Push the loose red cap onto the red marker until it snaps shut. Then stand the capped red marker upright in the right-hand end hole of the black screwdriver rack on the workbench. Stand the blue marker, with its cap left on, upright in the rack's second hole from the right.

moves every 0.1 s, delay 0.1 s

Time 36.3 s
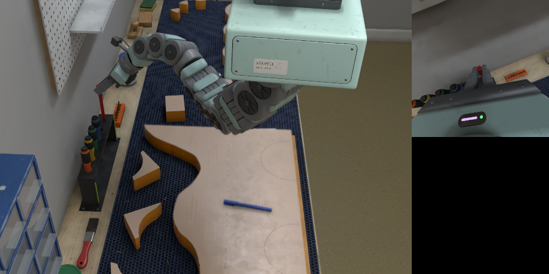C541 R409763612431570517523500597013e495721558

R500504500
hold
hold
hold
R500503500
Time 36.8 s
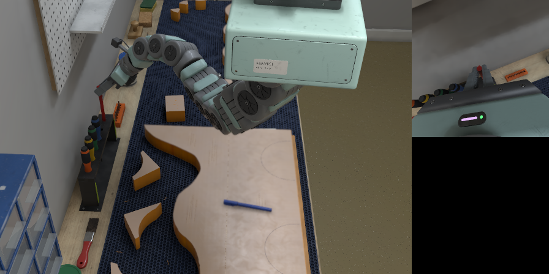C541 R409765612431571516523500597013e495721558

R500509500
R500518500
R500525501
R500531501
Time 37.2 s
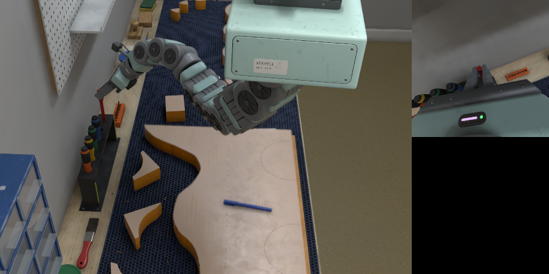C541 R408771612431571516523500597013e494724557

R500533500
R500530500
R500527500
R500520501
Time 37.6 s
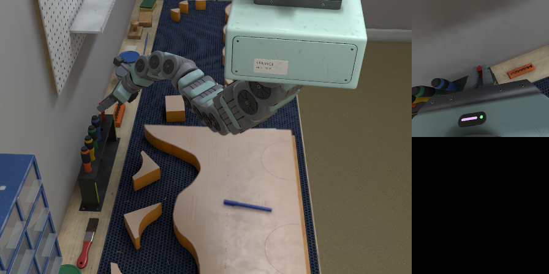C541 R409784612431571516523500597013e493728556

R500513500
R500509500
R499507500500500500513
R499504501
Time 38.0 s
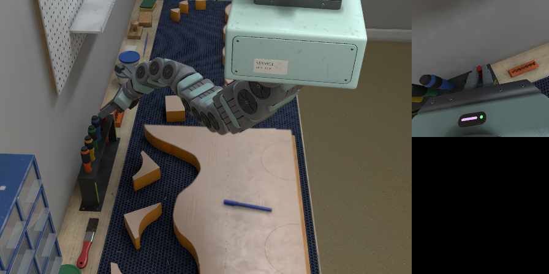C541 R409789612431571516523500597013e492729556

hold
hold
hold
hold
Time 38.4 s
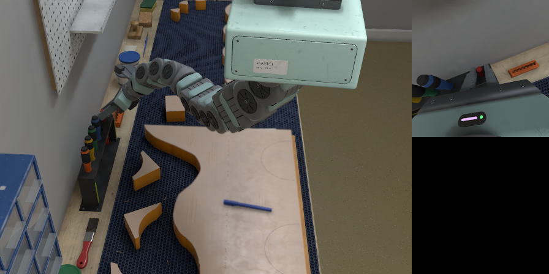C541 R408789612431571516523500597026e492729556

hold
hold
R503496499
R508492498
R515486497
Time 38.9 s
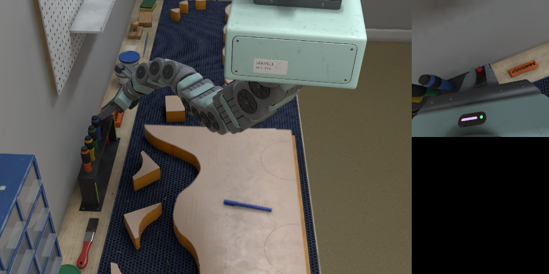C541 R410787612431571517523500597026e494730555

R522481496
R532478496e535501498
R540481495500500499500e540500498
R528489495e525502498
